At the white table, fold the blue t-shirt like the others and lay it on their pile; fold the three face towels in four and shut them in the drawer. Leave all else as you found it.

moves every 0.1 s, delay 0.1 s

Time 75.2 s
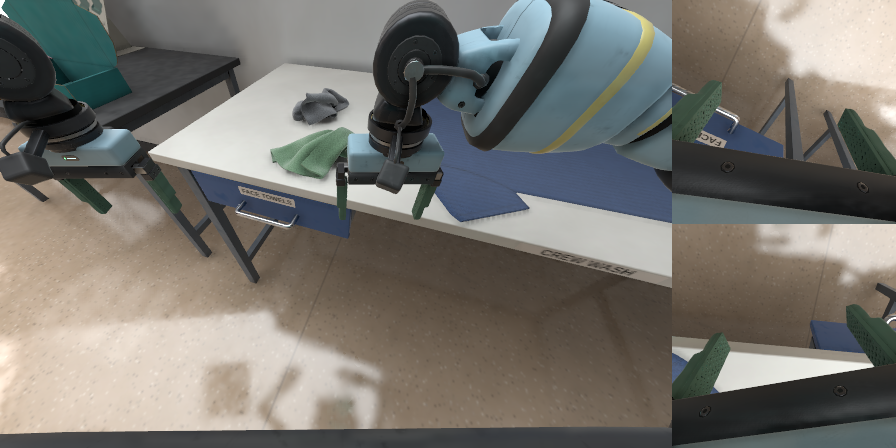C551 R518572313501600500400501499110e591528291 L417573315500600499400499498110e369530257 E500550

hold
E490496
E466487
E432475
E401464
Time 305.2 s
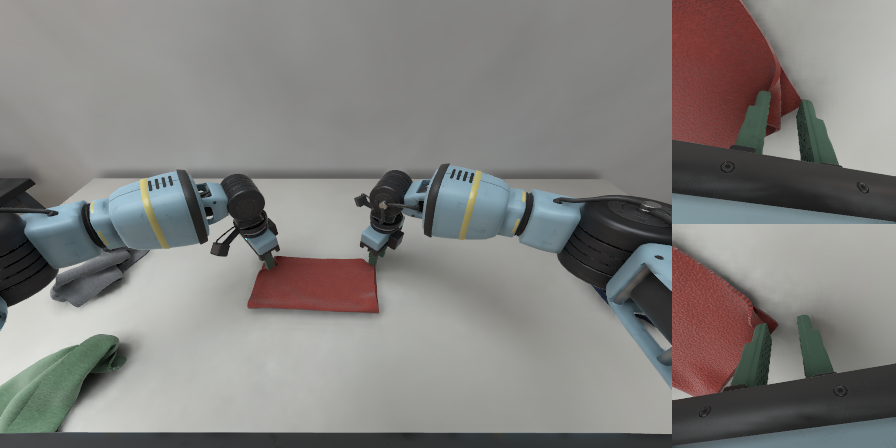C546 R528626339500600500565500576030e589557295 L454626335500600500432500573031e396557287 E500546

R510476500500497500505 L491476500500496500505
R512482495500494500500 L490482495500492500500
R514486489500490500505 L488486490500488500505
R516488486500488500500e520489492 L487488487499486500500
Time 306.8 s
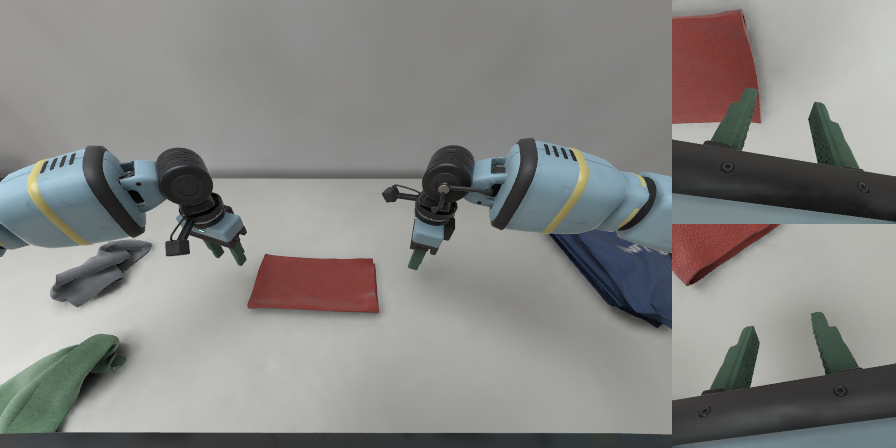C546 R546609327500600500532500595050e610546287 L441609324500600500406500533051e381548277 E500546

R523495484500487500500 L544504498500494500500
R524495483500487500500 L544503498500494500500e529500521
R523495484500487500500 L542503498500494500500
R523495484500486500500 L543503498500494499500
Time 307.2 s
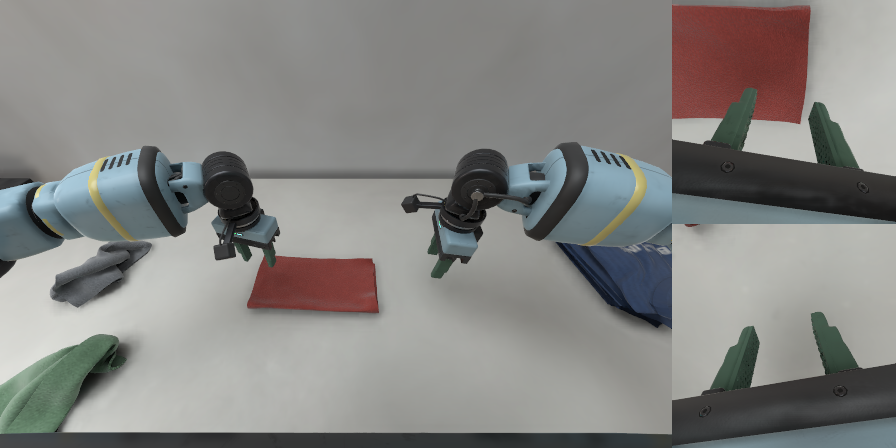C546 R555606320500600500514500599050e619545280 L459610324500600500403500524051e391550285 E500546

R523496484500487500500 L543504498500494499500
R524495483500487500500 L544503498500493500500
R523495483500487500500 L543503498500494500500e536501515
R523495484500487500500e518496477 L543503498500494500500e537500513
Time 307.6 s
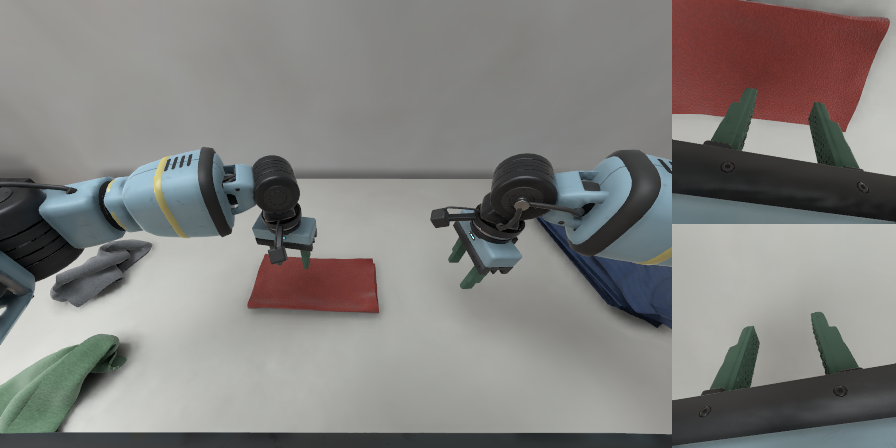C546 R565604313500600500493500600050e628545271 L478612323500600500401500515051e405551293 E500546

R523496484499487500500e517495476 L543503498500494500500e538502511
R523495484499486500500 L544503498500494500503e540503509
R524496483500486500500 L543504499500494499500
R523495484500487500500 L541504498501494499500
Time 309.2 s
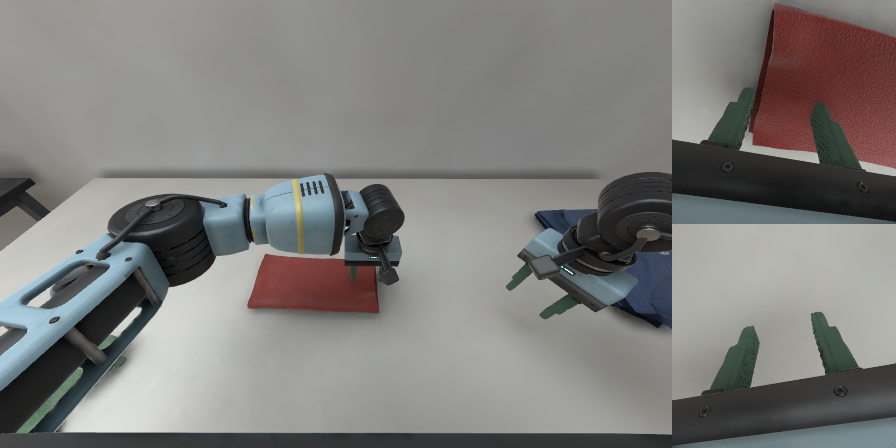C546 R588601298500600500449500586050e643544244 L518624321500600500400500501054e445559298 E500546

L493517497
L494516497
L496510498
L498504499500500500497
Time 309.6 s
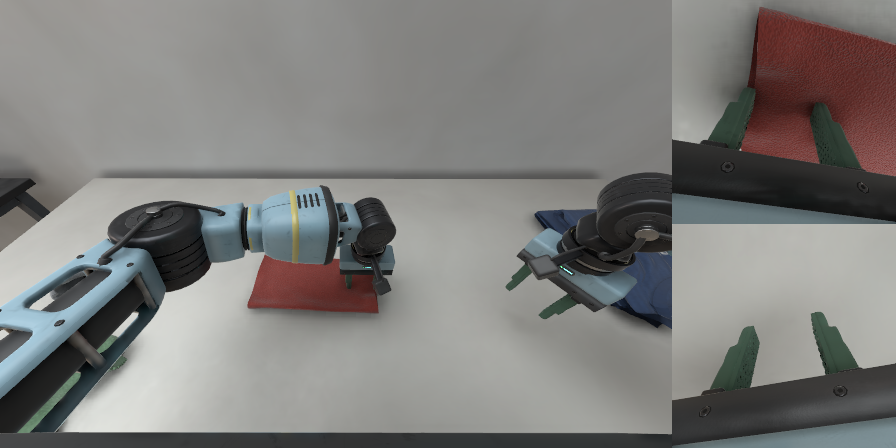C546 R588601298500600500449500586050e643544244 L515630320500600500400500501053e443562298 E500546

hold
hold
hold
hold
L498504500499500500496
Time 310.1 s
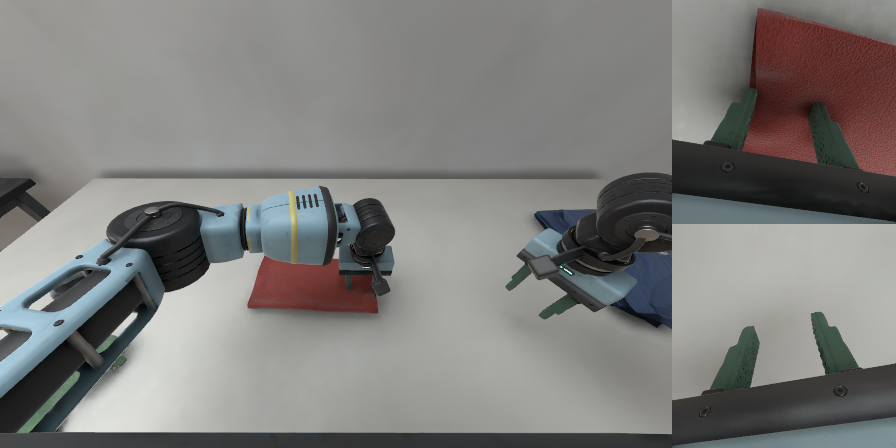C546 R588601298500600500449500586050e643544244 L515630320500600501400500501051e443562298 E500546

L497504500499500500490
L496503500
L496504500500500500493
L495504500
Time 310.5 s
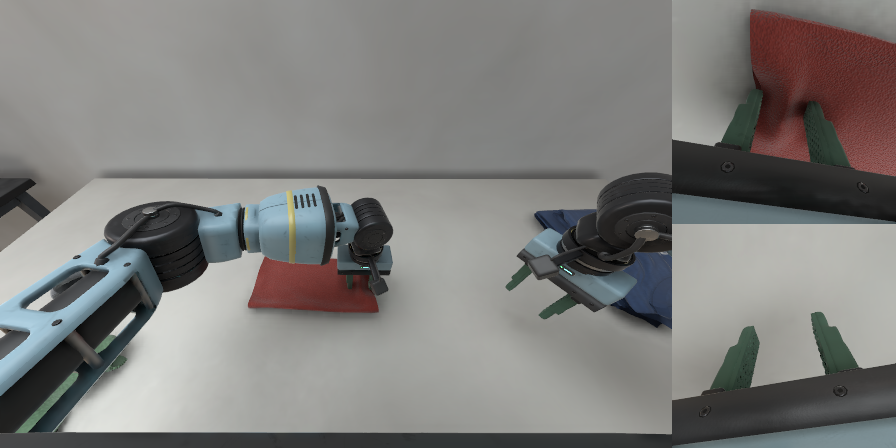C546 R588601298500600500449500586050e643544244 L514630320500600500400500501035e442562298 E500546

L495504500500500500494
R500500501 L495504500
L495504500500500500494
L495504500
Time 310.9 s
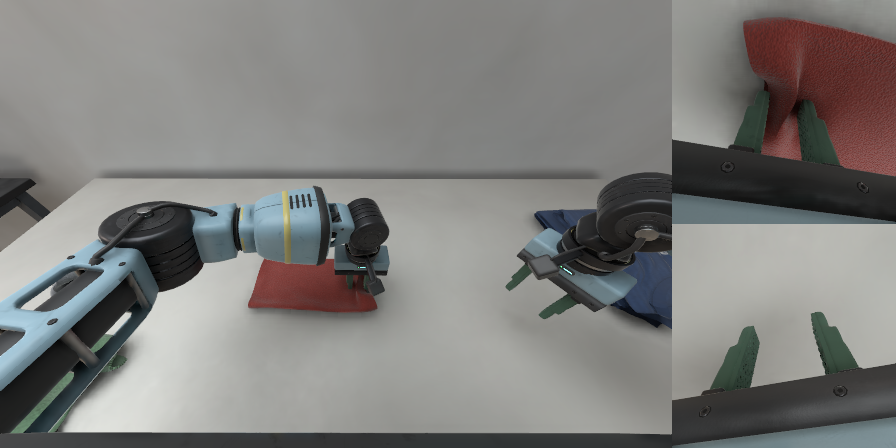C546 R588601298500600500449500586050e643544244 L513630320501600500400500501023e440562298 E500546

L495504500499500501490
L493504500499500501490
L491504500500500500493
L492504500500500500493
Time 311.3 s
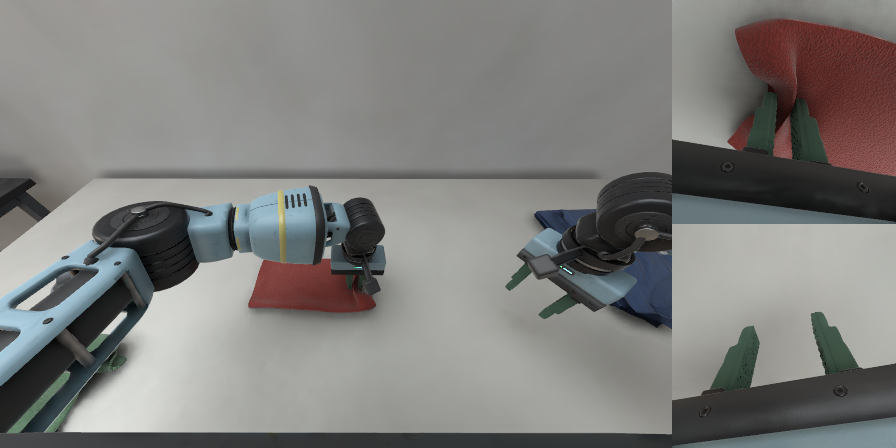C546 R588601298500600500449500586050e643544244 L511630320501600500400501501011e438562298 E500546

L495504500500499501495
L498504499499500501495
hold
hold
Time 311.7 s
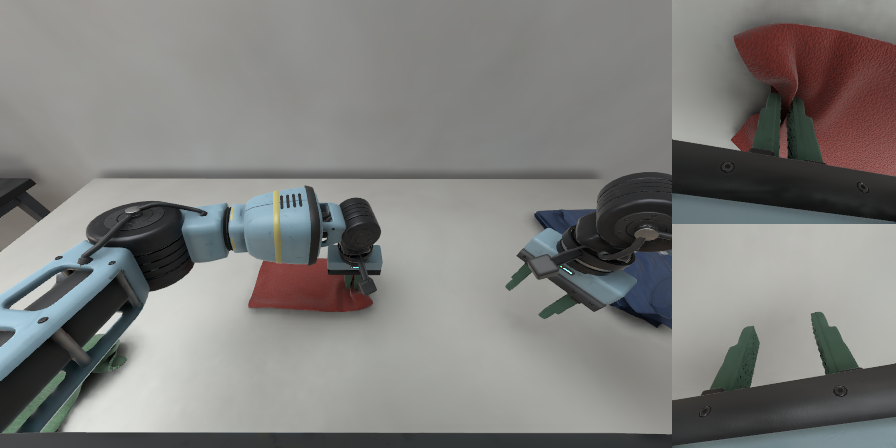C546 R588601298500600500449500586050e643544244 L509630320500600500400500501009e437562298 E500546

hold
L497498500
L495491500
L495487500500500500500
L495485500e494488502
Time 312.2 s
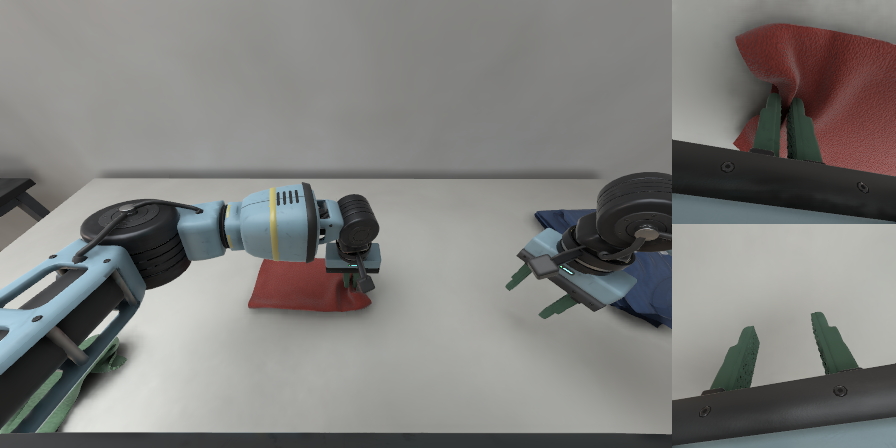C546 R588601298500600500449500586050e643544244 L508627320500600500400500501008e436561298 E500546

L495484501
L495484500
L493486501500500498500
L491489501500500496500
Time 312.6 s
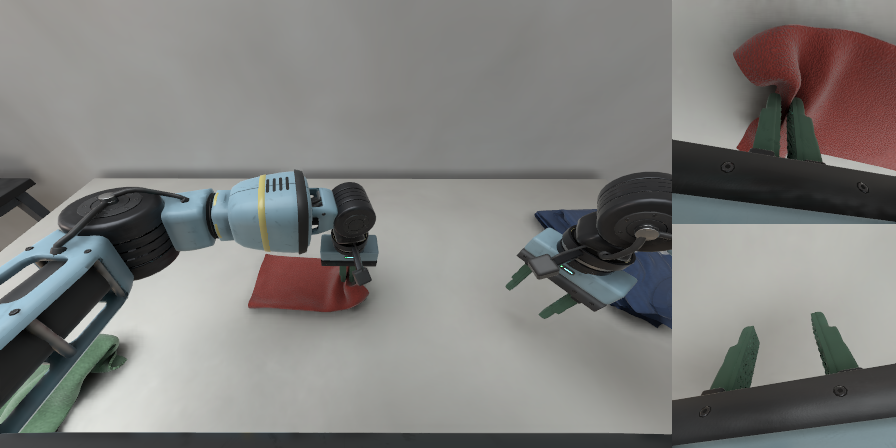C546 R588601298500600500449500586050e643544244 L506621320501600500400501501008e433557298 E500546

L489490501499500496500
L489490501499500496500
L489490501500500495500
L489490501500500495500
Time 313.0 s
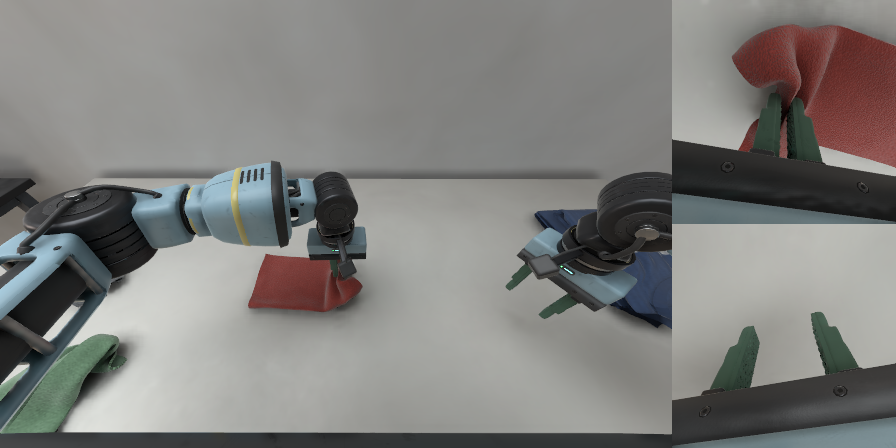C546 R588601298500600500449500586050e643544244 L501616321507600500400507501008e425556298 E500546

L488490501500500495500
L489490501500500495500
L487493501500500495500
L484495501500501494500
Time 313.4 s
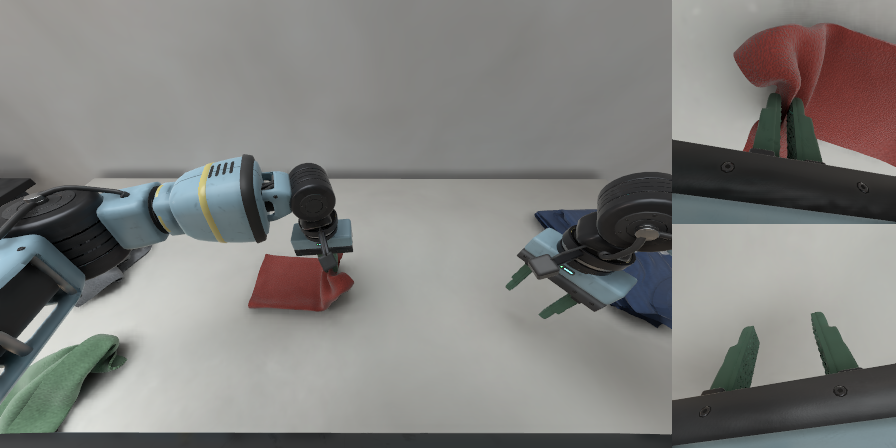C546 R588601298500600500449500586050e643544244 L496612321514599500401514501008e417555296 E500546

L482496501499501493500
L482496501499501493500
L483497502500501493500e476500490
L484497501500501494500
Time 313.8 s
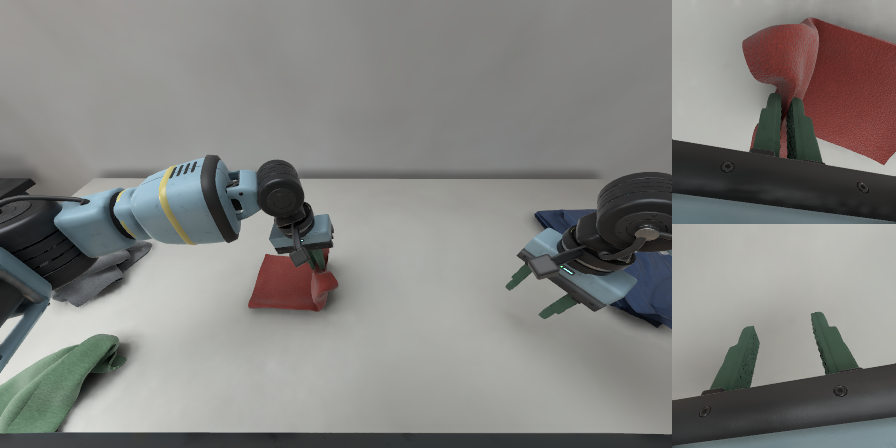C546 R588601298500600500449500586050e643544244 L489610321524597499403524502008e407557292 E500546

L490498500
hold
hold
L500500501
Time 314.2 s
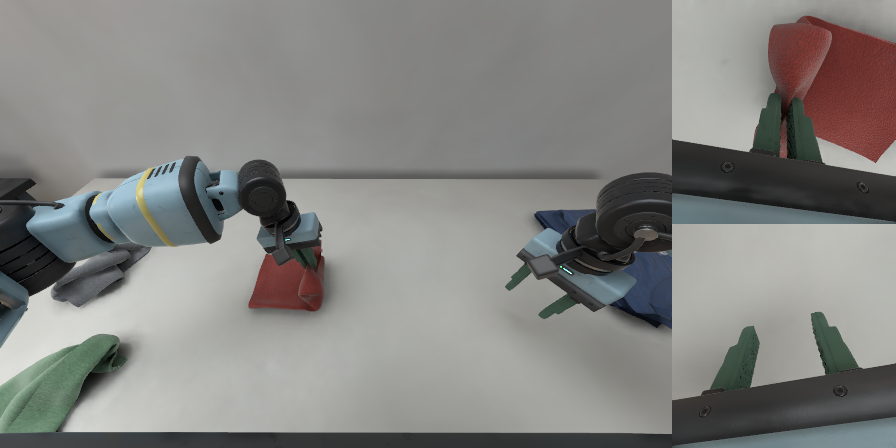C546 R588601298500600500449500586050e643544244 L485610321527596499404527503008e401556290 E500546

hold
hold
hold
L495502500500500497500
L490504501500500494500
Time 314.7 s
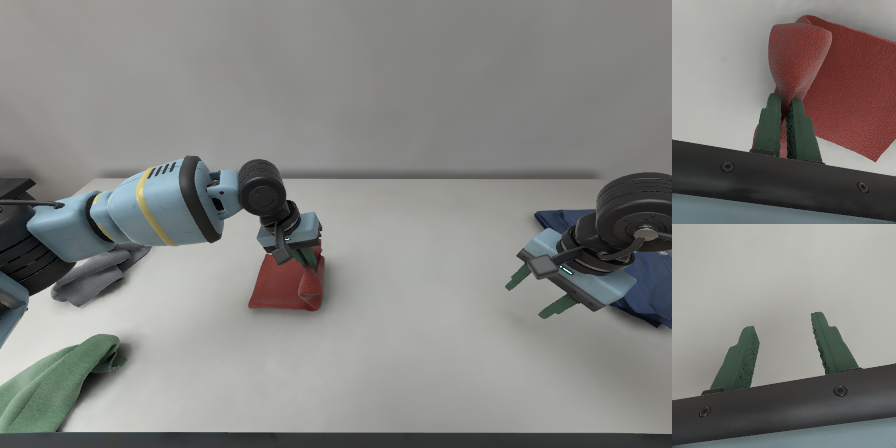C546 R588601298500600500449500586050e643544244 L485610322527596499404527503008e401556290 E500546

L486506501500500493500
L487505501500500494500
L488505501500500494500
L488505501500500494500
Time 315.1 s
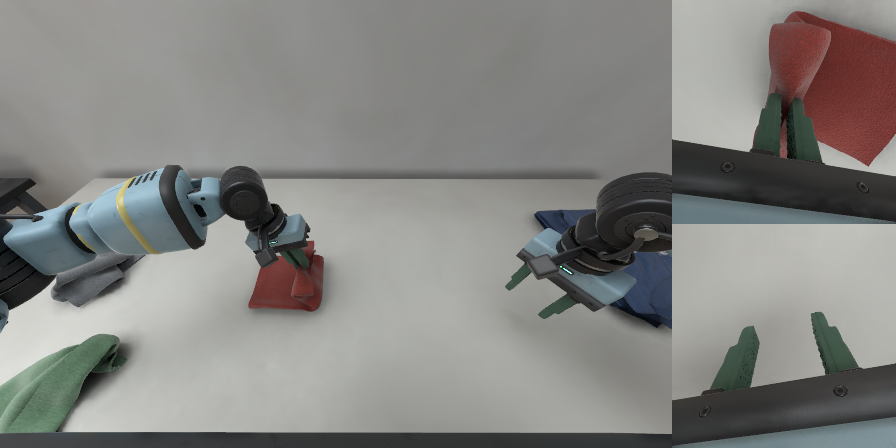C546 R588601298500600500449500586050e643544244 L480612322535594499406535503008e394559286 E500546

L487505501500500494500
L487506501499500494500
L488508501499500494500
L489510501500500494500
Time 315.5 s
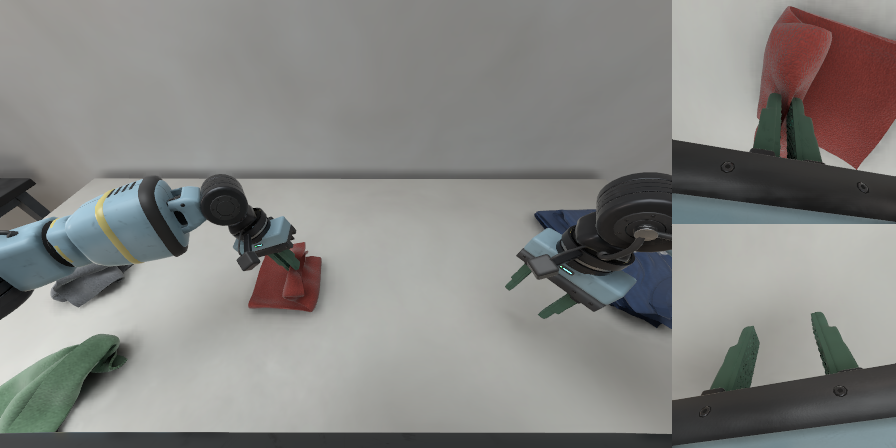C546 R588601298500600500449500586050e643544244 L475614322543590499410543503008e388562281 E500546

L490510501500499494500
L490511501500500494500
L490511501500500494500
L490511501500500494500
